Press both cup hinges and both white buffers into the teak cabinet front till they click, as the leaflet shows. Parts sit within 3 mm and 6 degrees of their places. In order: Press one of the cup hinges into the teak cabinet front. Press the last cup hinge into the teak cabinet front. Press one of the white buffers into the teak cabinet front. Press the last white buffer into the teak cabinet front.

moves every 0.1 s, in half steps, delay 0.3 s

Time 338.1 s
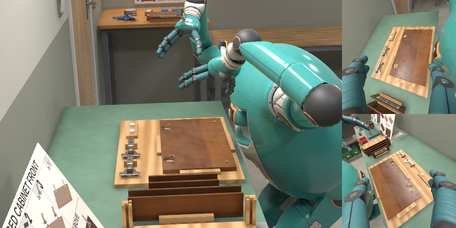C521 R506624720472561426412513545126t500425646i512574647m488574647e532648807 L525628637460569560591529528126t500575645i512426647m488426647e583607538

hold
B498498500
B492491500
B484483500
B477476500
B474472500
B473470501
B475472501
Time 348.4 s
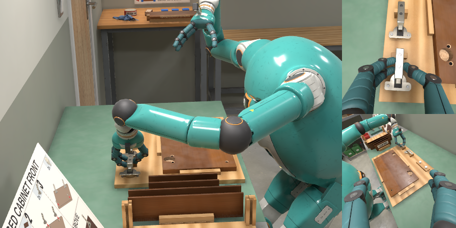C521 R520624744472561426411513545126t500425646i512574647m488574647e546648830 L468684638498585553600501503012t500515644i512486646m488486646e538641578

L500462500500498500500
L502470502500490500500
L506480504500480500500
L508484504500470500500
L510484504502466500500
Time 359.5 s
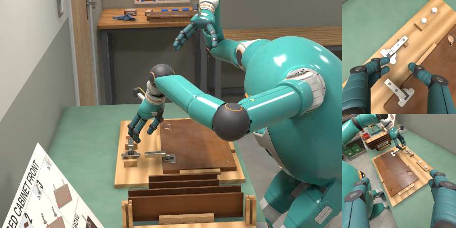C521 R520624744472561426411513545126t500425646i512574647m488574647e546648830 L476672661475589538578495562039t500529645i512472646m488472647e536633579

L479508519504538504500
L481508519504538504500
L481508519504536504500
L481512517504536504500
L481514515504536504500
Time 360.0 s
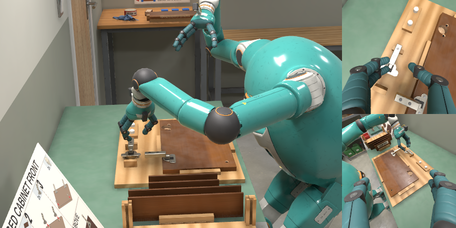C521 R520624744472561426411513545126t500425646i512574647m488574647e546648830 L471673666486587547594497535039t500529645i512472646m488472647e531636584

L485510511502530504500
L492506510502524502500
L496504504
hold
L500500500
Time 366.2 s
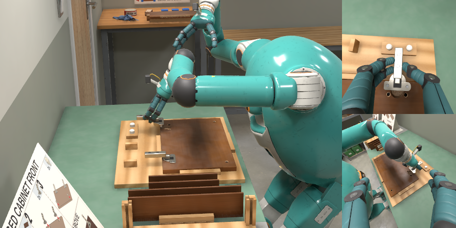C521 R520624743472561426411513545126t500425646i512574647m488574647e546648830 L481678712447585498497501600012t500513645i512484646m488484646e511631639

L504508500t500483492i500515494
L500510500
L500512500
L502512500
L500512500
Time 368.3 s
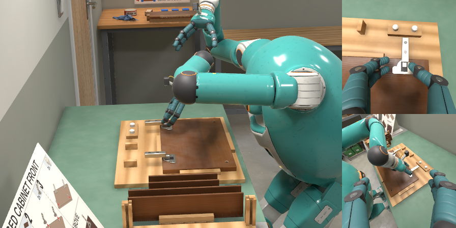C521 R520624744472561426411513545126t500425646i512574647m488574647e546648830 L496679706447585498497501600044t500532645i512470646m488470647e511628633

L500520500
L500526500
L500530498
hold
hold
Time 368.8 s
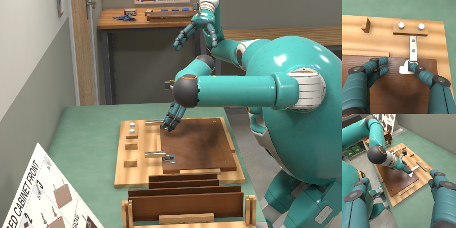C521 R520624744472561426411513545126t500425646i512574647m488574647e546648830 L496681704447585499497499600045t500531645i512469646m488469647e512630631

L500508498t500498502i500504500m500504500
L502490502t500497501i500505500m500505500
L499486522m500505500
L492488542t500495500i500505500m500505500
L478500541t500495500i500504500m500505500
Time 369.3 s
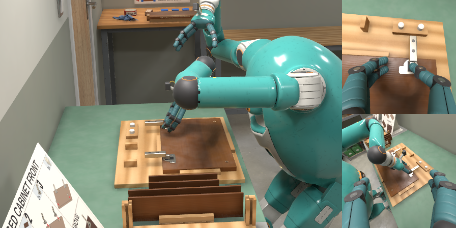C521 R520624743472561426411513545126t500425646i512574647m488574647e546648830 L496682704447585500497498600044t500531645i512470646m488470647e512630631

L463512526t500495500i500505500m500505500
L460516510t500495500i500504500m500505500
L466514501t500495500i500504500m500505500
L480510499t500495500i500504500m500505500
L490506500t500495500i500504500m500505500
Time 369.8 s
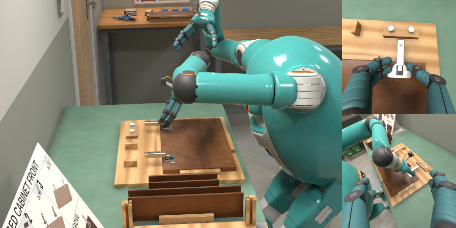C521 R520624744472561426411513545126t500425646i512574647m488574647e546648830 L491681712448585498497501600029t500524645i512477646m488478647e511629639

Lt500495500i500504500m500505500
Lt500495500i500504500m500502500
Lt500501500i500504500m500500499
Lt500497499i500502500m500504499
L500496500t500489495i500507497m500510496
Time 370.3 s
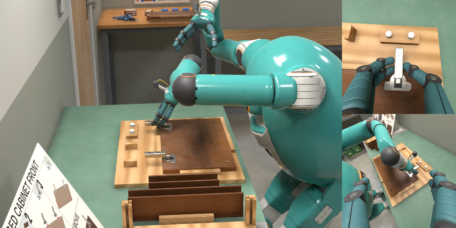C521 R520624744472561426411513545126t500425646i512574647m488574647e546648830 L486683712448585498497501600015t500516646i512483647m488484647e511630639

L500494500t500482492i500512495m500515495
Lt500480491i500514494m500516494
hold
L500494500
hold
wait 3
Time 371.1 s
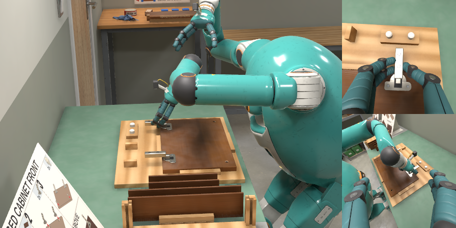C521 R520624744472561426411513545126t500425646i512574647m488574647e546648830 L486683712448585498497501600012t500515645i512485646m488485647e511630639

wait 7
R484518493502500500500t500506500i500494500m500494500 L502500502t500489495i500508497m500510496
R467536485504500498500t500512500i500488500m500488500 Lt500498499i500501499m500502499
R449548480504498498500t500511500i500489500m500489500 Lt500501500i500499500m500499500
R435556477506498500500t500509499i500490499m500490499 L500492500t500502500i500498500m500498500
R431562477506500500500t500507500i500489500m500489500 L502480500t500503500i500497500m500497500
R431564475506500498500t500506500i500489500m500489500 L504468496t500507500i500494500m500494500
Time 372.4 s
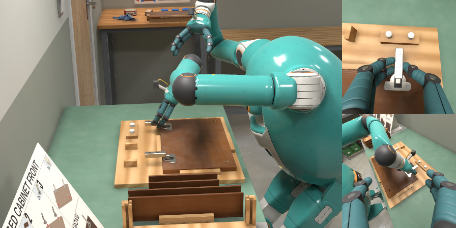C521 R515629741473563427411513544113t500434646i512564647m488564647e546649830 L486683712448585498497501600015t500516645i512484646m488484647e511630639

R435564471506500498500t500506500i500488500m500488500 L503456472500502500500t500514500i500486500m500486500
R441566467506500500500t500507500i500489497m500489497 L502450444500504502500t500521500i500479500m500480500
R444568460508498500500t500507499i500489492m500489492e480448497 L501446424502506502500t500520500i500480500m500480499
R448562456508498498500t500508500i500487486m500487486 L500450418500506502500
R462546464508500498500t500509497i500488487m500488487 L499464432500504502500
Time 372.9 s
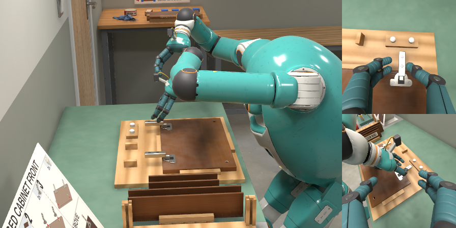C521 R497647734475568431411512544086t500445646i512548647m488548647e544647830 L487674708447585498498501600036t500527646i512474647m488474647e511626636

R477526477508500498500t500509494i500489492m500489492 L500480454500502502500m500497500
R483518483510498498500t500509491i500490497m500490497e479432483 L500490464500502502500
R483516487510498498500t500513487i500494499m500494499e473458481 L500490464t500501500
R481516485510500498500t500511489i500494499m500494499e463498482 L498490460500502500500
R479520479514498497500t500508494e437544473 L498488446498504500500
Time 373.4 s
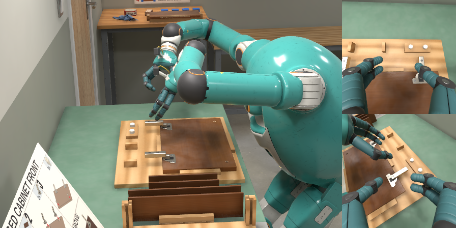C521 R487660726478574436410510543053t500458641i512529631m488529631e538629827 L487665691445583501503500600069t500543646i512457646m488457646e515620616

R475524471522494493500t500505498e408568450 L497486424500506502500
R470526465528494491500t500505500i500499500m500499500 L496486406500506504500
R468524459530494493500t500506500 L497486396500506504500
R466526458532492493500t500504500 L499488394500506504500
R466524460532492493500 L499486394500506504500
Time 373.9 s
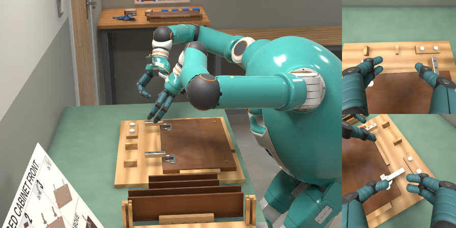C521 R481666720483583447409508541032t500473629i512522630m488522630e523632819 L486661675444582504506500600070t500544646i512457646m488457646e521620601

R468524461532492493500e434500407 L499486394500506502500e600490414
R468528463532494491500e444494409 L501486394500506502500
R468532465532494491500 L503486396500506504500
R467536467532492493500 L505486394500508504500
R471534473528494495500 L507486394500508504500
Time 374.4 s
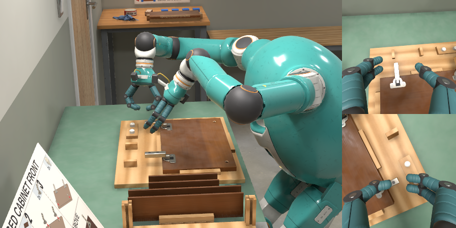C521 R471674709494597477407503536027t500477629i512521630m488521630e497639790 L486657643441581508513500599070t500544646i512457646m488457646e549618570

R479528481520496497500 L509486394502506504500
R488516489512498499500e491488472 L511486396502506504500
R496506496e496488490 L511486396500506504500
R500500498500500500500 L510488406498506502500
R500500500 L507492432500506502500
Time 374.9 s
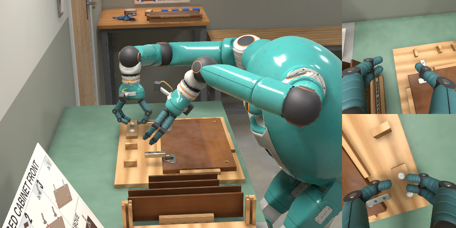C521 R464682703500600499405500532027t500477629i512521630m488521630e491639773 L487654617439578512519499598070t500544646i512457646m488457647e575615560

L502496460
L501498482
hold
hold
R498516504t500502500i500497500m500497500
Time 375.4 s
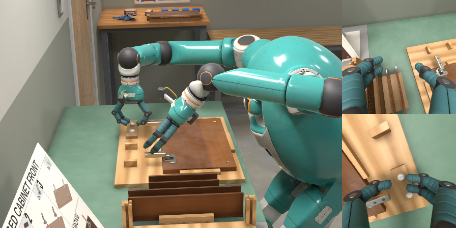C521 R464682703500600500405500532027t500477629i512521630m488521630e490638772 L489651598438577515523499597070t500544646i512457646m488457647e593610559

R498532506t500504500i500495500m500495500
R498534506t500504500
R500528502t500504500i500495500m500495500
R500518500t500503500i500495500m500495500
R500512500t500503500i500495500m500495500
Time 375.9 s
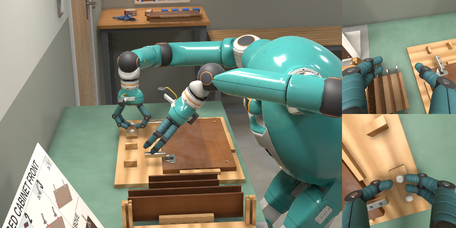C521 R464687704500600500405500532021t500480630i512518630m488518630e490640773 L489651598438577515523500597070t500544646i512457646m488457647e594610559

R500506500t500503500i500495500m500495500
Rt500504500i500495500m500495500
Rt500499500i500495500m500500501
Rt500501499i500499499m500499499
Rt500503497i500498498m500497498
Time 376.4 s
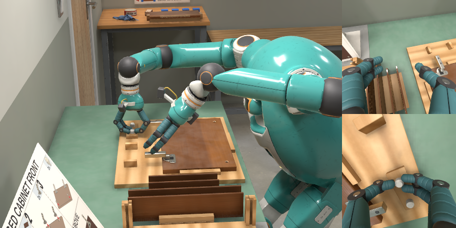C521 R464690704500600500405500532010t500484630i512512631m488512631e491642773 L489651598438577515523500597070t500544646i512457646m488457647e594610559

Rt500506496i500497497m500496497
Rt500503498i500498498m500497498
R502494498i500497498
R502484500t500503499i500496498m500496498
R502474500
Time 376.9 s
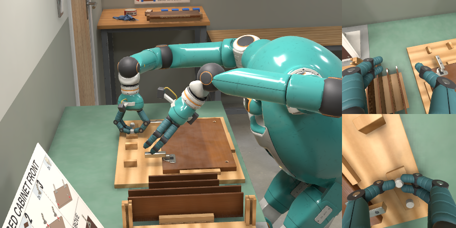C521 R464690704500600500405500532009t500485629i512511630m488512630e491642773 L489651598438577515523500597070t500544646i512457646m488457647e594610559

R504468498
R517456487500496500500t500504498i500495498m500495498
R533446471500494500500e493462480
R554454456502492500500e491458470
R570470445500490500500e492472462
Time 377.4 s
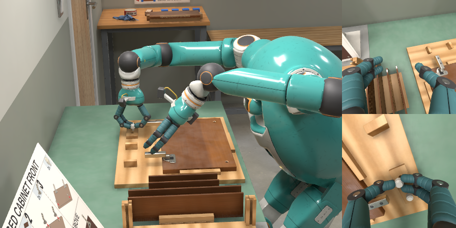C521 R465684704500600500405500531009t500485629i512511630m488511630e490640773 L489651598438577515523500597070t500544646i512457646m488457647e594610559

R577486437500490500500e492486454
R579496435500490498500e492478446
R579500435500490498500e494478444 L500502500
R579500437500490500500
R581500437500490500500
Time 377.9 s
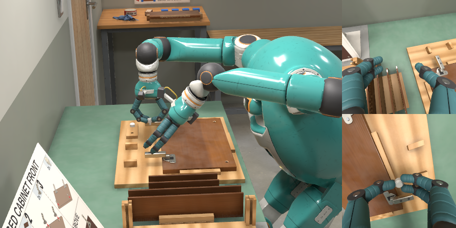C521 R482676689499600500403499523009t500485629i512511631m488511631e488632764 L489651598438577515523500597070t500544646i512457646m488457647e594610559

R579500437500492498500
R579500437500490498500
R579500437500490500500
R579500437498490500500
R579500437498490498500
